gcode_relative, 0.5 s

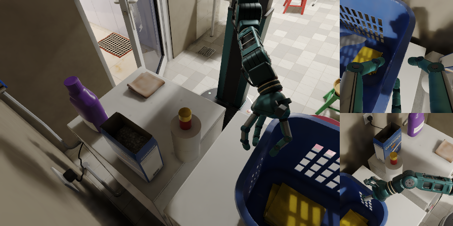R 724 417 248, 65 20 -73, 0 -96 -27, 62, tips 0 -39 153, 34 19 152, -34 20 153. Camera 1070 430 782, -43 -44 -79, -63 77 -9

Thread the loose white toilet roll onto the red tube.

G91 G1 X-0.1 Y0.7 Z0.2 A0.0 B0.0 C0.0 S42.6
M100 (thumb) 0.0 8.6 -0.2
M100 (index) -7.6 -4.6 0.2
M100 (middle) 8.9 -4.8 0.2
